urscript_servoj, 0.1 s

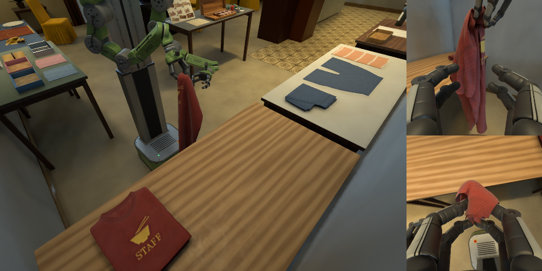R joints -35 -28 74 83 117 127 -98, 481 -8 1140, 53 0 -85, -14 -99 -9, 4, tips 20 -11 145, 18 8 143, -18 7 143, -18 -8 143. L joints 33 -23 46 53 131 -125 30, 449 140 1027, 38 -93 0, -93 -38 0, 55, tips 18 37 146, 18 -34 146, -18 -34 146, -18 34 146. Torso joints 842. Base. Camera 1293 -610 1694, -52 48 -71, 69 72 -2
servoj([-0.6164, -0.4844, 1.2921, 1.4469, 2.0375, 2.2171, -1.7133]) # right
rq_move(247) # right
set_thumb([0.020, -0.011, 0.145]) # right
set_index([0.018, 0.008, 0.143]) # right
set_middle([-0.018, 0.007, 0.143]) # right
set_ring([-0.018, -0.008, 0.143]) # right
servoj([0.5672, -0.3947, 0.8064, 0.9288, 2.2865, -2.1747, 0.5229]) # left
rq_move(144) # left
set_thumb([0.018, 0.037, 0.146]) # left
set_index([0.018, -0.034, 0.146]) # left
set_middle([-0.018, -0.034, 0.146]) # left
set_ring([-0.018, 0.034, 0.146]) # left
set_torso([0.842])
set_base([0.000, 0.000, 0.0000])

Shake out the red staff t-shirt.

servoj([-0.6168, -0.4842, 1.2921, 1.4471, 2.0380, 2.2156, -1.7147]) # right
rq_move(254) # right
set_thumb([0.018, 0.017, 0.128]) # right
set_index([0.018, -0.028, 0.118]) # right
set_middle([-0.018, -0.027, 0.118]) # right
set_ring([-0.018, 0.028, 0.118]) # right
servoj([0.4948, -0.4748, 0.8302, 1.0191, 2.2134, -1.9910, 0.4580]) # left
rq_move(132) # left
set_thumb([0.018, 0.039, 0.146]) # left
set_index([0.018, -0.039, 0.146]) # left
set_middle([-0.018, -0.039, 0.146]) # left
set_ring([-0.018, 0.039, 0.146]) # left
